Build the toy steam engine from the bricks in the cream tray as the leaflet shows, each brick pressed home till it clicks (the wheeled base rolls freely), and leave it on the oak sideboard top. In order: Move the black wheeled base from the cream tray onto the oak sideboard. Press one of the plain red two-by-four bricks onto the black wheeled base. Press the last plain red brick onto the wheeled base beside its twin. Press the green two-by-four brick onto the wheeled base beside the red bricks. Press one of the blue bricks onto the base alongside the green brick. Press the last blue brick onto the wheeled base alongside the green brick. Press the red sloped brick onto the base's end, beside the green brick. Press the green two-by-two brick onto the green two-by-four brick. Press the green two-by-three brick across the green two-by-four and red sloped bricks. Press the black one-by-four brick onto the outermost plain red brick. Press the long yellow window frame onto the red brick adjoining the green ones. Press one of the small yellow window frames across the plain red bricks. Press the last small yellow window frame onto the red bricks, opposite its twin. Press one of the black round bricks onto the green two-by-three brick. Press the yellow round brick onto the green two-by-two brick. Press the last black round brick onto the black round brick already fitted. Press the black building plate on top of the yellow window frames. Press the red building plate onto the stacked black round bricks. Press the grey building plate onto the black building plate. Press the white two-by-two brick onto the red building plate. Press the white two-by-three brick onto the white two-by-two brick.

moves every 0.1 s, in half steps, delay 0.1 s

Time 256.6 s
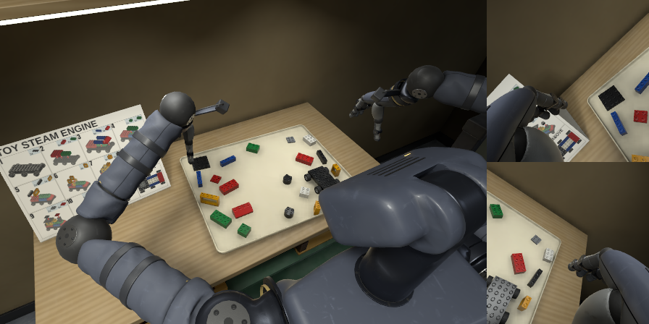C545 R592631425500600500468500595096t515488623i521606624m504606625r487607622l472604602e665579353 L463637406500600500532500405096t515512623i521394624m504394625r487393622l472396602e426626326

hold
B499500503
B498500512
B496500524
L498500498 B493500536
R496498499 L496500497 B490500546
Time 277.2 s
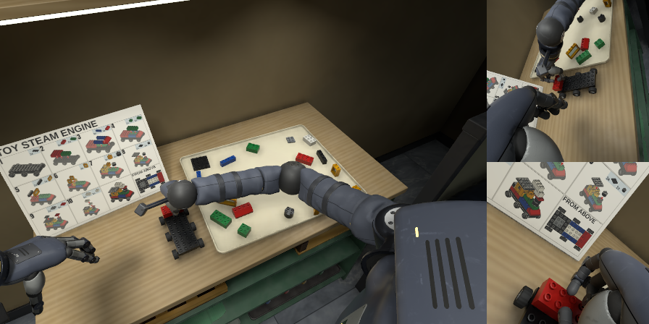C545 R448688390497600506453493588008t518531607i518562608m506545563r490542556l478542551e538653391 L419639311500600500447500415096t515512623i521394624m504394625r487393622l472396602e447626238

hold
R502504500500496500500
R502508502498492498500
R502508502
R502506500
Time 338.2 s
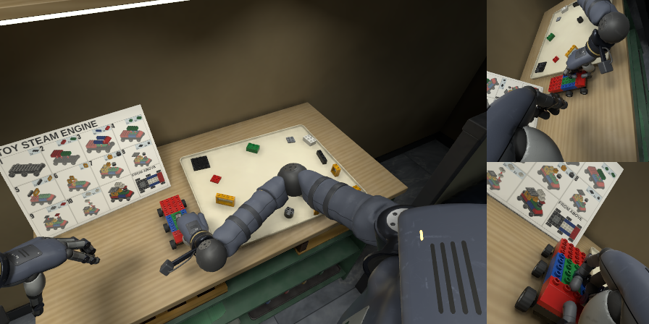C545 R460693370480592532457462582003t517537602i518567605m507543568r490541560l479540554e538654391 L419639310500600500447500415096t515512623i521394624m504394625r487393622l472396602e446625237

R509552507
Rm500501499r500501499l500501499
hold
Rt501500503i501491502m500500497r500501498l500501498
hold
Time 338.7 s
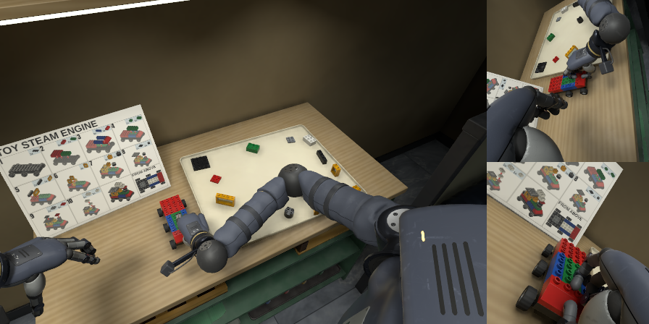C545 R460693370480592533457462582003t517538601i518567604m507544566r490542559l479541553e538655391 L419639310500600500447500415096t515512623i521394624m504394625r487393622l472396602e446625237

Rm500500497r499501498
R507548509t501500502m500501498l499500499
R503528506t500498503i500492502m500500501r499500500l500500501
R499502504t500494504i499497503m500500506r500500502l500500503
R499492504t500491504i499502503m500501508r501498506l501499504e494488501
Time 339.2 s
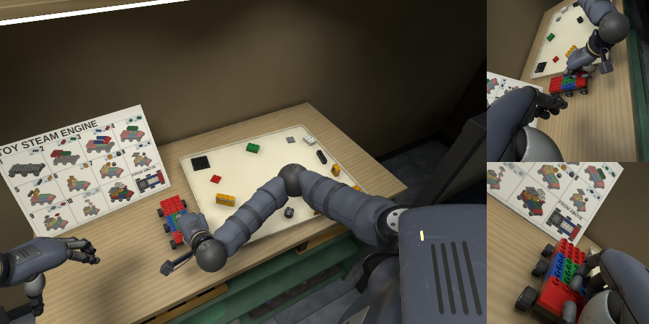C545 R460693370482593532456463582004t517535603i518564605m507544566r489542558l478541553e538654391 L419639311500600500447500415096t515512623i521394624m504394625r487393622l472396602e446625237

R498488502t500492504m500500506r501499504l501498506e494486503
R502474500t500493502i499505502m500499505e496486502
R502460498i500502501r500500502l500499503e497482504
R500462500
R500474502r500500502
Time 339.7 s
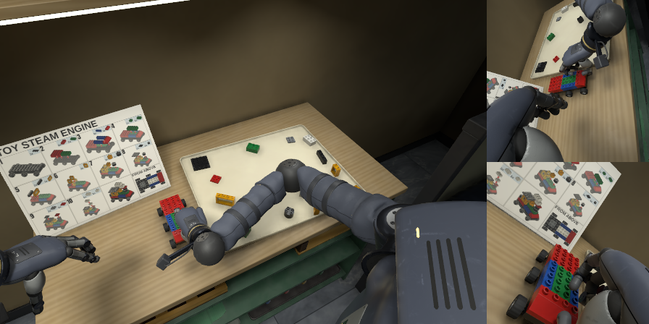C545 R460685370483593531456464582016t517525607i517569608m507543574r490541564l478539559e536650392 L419639311500600500447500415096t515512623i521394624m504394625r487393622l472396602e446625237

R500486502i500499500r500500502
hold
R500500498
hold
hold
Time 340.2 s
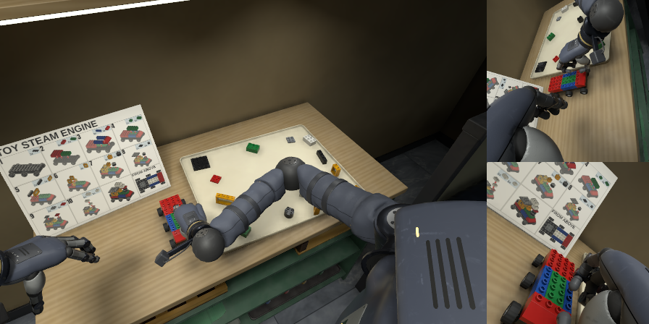C545 R460684370483593531456464582016t517525607i517568608m507543574r490541566l478539559e536649392 L419639311500600500447500415096t515512623i521394624m504394625r487393622l472396602e446625237

hold
Ri500501501
Rt500496506i498507508
Rt501484516i497520516
Rt500473517i498530514
Rt500471509i500524506
Rt499480501
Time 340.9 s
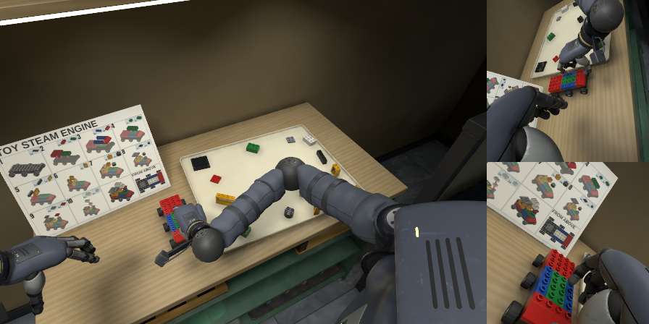C545 R460684370483593531456464582052t518503624i514596625m507543574r490541566l478539559e536649392 L419639311500600500447500415096t515512623i521394624m504394625r487393622l472396602e446625237

Rt498491499i501506499
Rt497495499
Rt498498499
Rt499501500
R510496503498488500500t500509501i500492501
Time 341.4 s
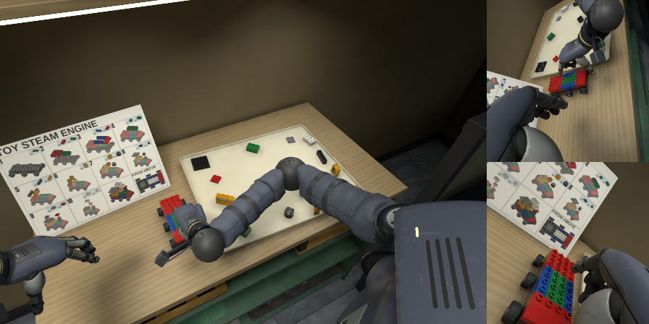C545 R460684370483593531456464582071t515489623i515605624m507543574r490541566l478539559e536649392 L419639311500600500447500415096t515512623i521394624m504394625r487393622l472396602e446625237

R525488507496468497500t500516501i500489501
R544486511493446493500t500514501i500488501
R556490513491428491500t500512500i500487500e636458570
R562496514491418489500t500506500i500487500e657448561
R564498512490416487500t500506500i500495500e659446543
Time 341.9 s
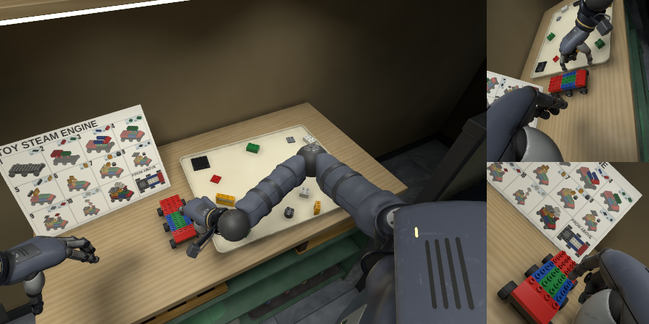C545 R470682372478596517422472556043t515507625i515587625m507543574r490541566l478539559e564641406 L419639311500600500447500415096t515512623i521394624m504394625r487393622l472396602e446625237

R560500511492420487500t500505500i500496500e636450521
R552500510495426489500e606450509
R548500510497432488500i500495500
R544500511499436490500i500499500
R541502509501438490500t500503500i500496500
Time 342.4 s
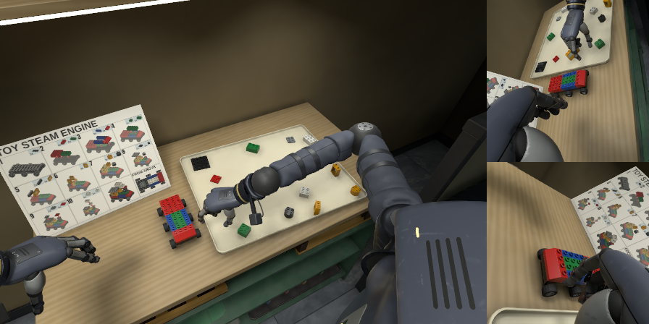C545 R485682374484599500402484492034t515513624i515580625m507543574r490541566l478539559e591630409 L419639311500600500447500415096t515512623i521394624m504394625r487393622l472396602e446625237

R541504509501440490500t500501500i500501500
R543506509503436490500t500499500
R543506509505434489500t500499500
R545508506505432489500
R545510504507434491500
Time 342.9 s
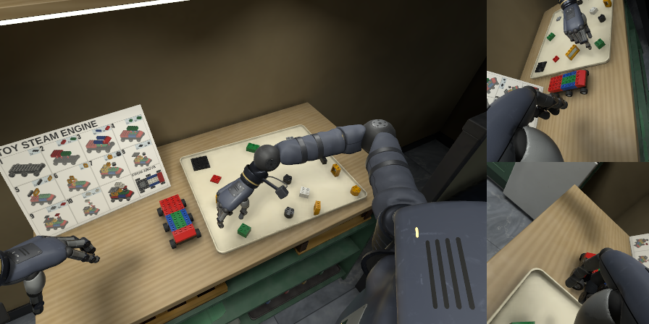C545 R497683376495600497422494438034t515513624i515580625m507543574r490541566l478539559e594629408 L419639311500600500447500415096t515512623i521394624m504394625r487393622l472396602e446625237

R537512503505448493500
R525514503503464494500
R512510502501480496500
hold
hold
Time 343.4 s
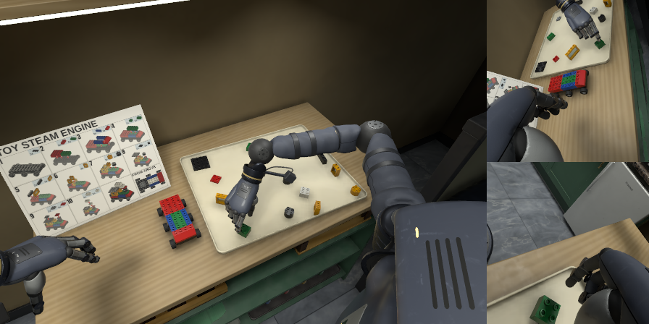C545 R504686377500600500449499414034t515514624i515580625m507543574r490541566l478539559e592630409 L419639311500600500447500415096t515512623i521394624m504394625r487393622l472396602e446625237

R500520500502502500500t500503500i500498500
R500540500502504500500t500505500i500495500e498502500
R500542500t500505500
R500532500t500505500i500495500
R502524500t500504500i500495500
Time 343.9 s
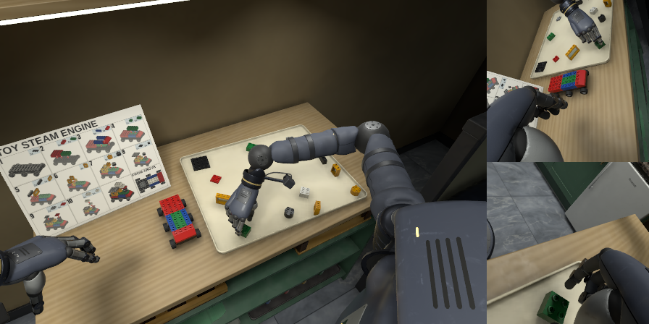C545 R504693377500600500447500415027t515518625i515576625m507543574r490541566l478539559e591631409 L419639311500600500447500415096t515512623i521394624m504394625r487393622l472396602e446625237

R500514500500500500500t500504500i500495500
Rt500504500i500495500
R500502500t500504500i500495500
Rt500505500i500495500
Rt500505500i500495500
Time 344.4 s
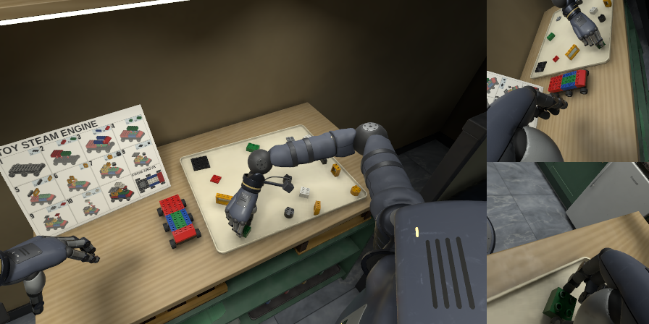C545 R504696377500600500447500415017t515524625i515568626m507543574r490541566l478539559e590631409 L419639311500600500447500415096t515512623i521394624m504394625r487393622l472396602e446625237

Rt500506499i500494499
Rt501517495i502484495m500500498r500500498l500500498
R498496500t502527491i504474490m500500497r500500497l501500497
R486474502500504500500t503529489i505472488m500500497
R466452502500510500500t503530489i505471488m500500497r500500497l501501497
R436446506500518500500i500471488m500500497r499500497
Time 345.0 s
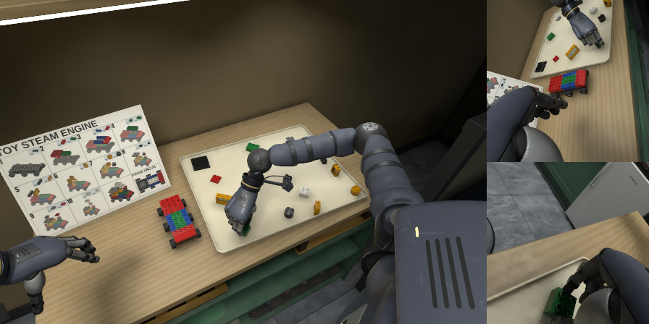C545 R502692377500600500445500416013t513527624i524566626m507543571r491541563l479539556e589631409 L419639311500600500447500415096t515512623i521394624m504394625r487393622l472396602e446625237

R411450511500526500500t508529490m500500497l500500498
R395460513500530500500t508530489m500500497r500500497l500500498e419490500
R391470514500532500500e415484497
R391480512502532500500t504531489m500500497r500501497l500501498
R391486514502532502500
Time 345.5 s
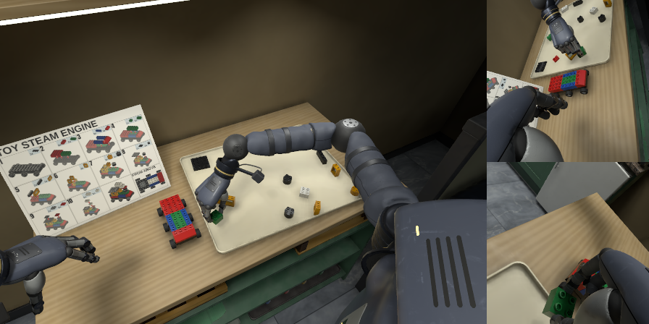C545 R476681381501600500426500433014t516526624i517566625m507543566r490541558l479540553e568628408 L419639311500600500447500415096t515512623i521394624m504394625r487393622l472396602e446625237

R397494513500530502500
R409502511500526502500m500501498r500501499l500501499
R436508508502520502500
R462512505502512502500
R484510502
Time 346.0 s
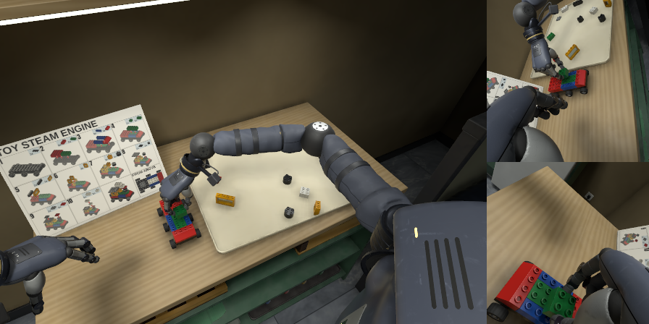C545 R453681383501600500412501452014t516526624i517566625m507544563r490542556l478542551e551629404 L419639311500600500447500415096t515512623i521394624m504394625r487393622l472396602e446625237

hold
hold
hold
R500504502502504502500
R498510502504506503500
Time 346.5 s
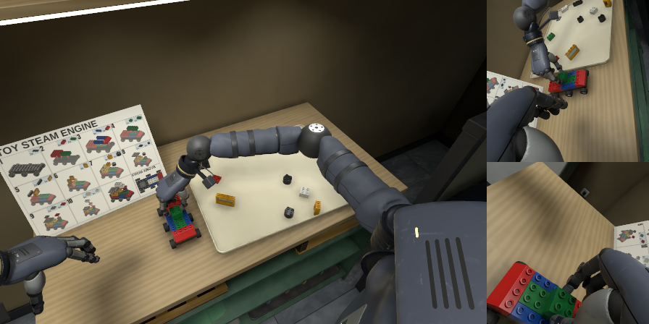C545 R452682384500600500412500453014t516526624i517566625m507544563r490542556l478542551e551629404 L419639311500600500447500415096t515512623i521394624m504394625r487393622l472396602e446625237

R500510500504504503500
R502506500
R500504500
hold
R500504500
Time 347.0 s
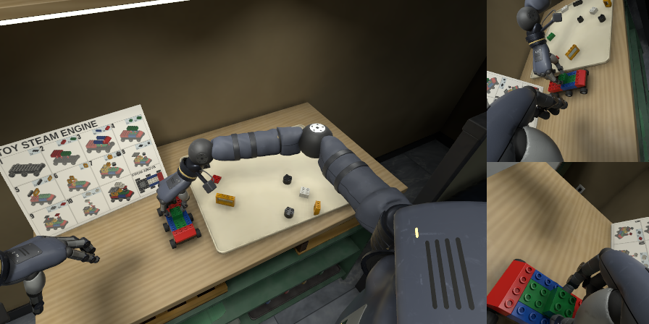C545 R452684384498600503411500455014t516526624i517566625m507544563r490542556l478542551e551629404 L419639311500600500447500415096t515512623i521394624m504394625r487393622l472396602e446625237

R500508500
R502518500e500500500
R504526501
R502524502
R502522502
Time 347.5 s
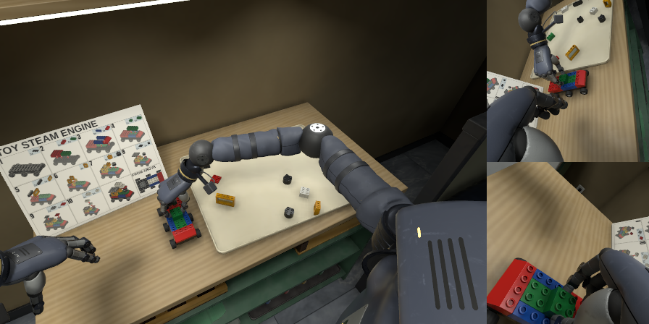C545 R452685384497600503411499455014t516526624i517566625m507544563r490542556l478542551e552629404 L419639311500600500447500415096t515512623i521394624m504394625r487393622l472396602e446625237

hold
Rt505530489m500501500r499501499
hold
hold
hold
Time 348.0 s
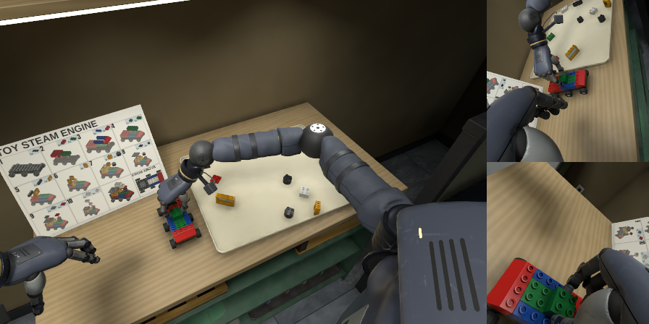C545 R452685384497600503411499455015t516526624i517566625m507545563r490543556l478542551e552629404 L419639311500600500447500415096t515512623i521394624m504394625r487393622l472396602e446625237

hold
R502510502t504525492i503477492
R500502500500500500500t501510498i500491498
R500500500t499499500i499500500
R500500500500500498500t499498500i499502500
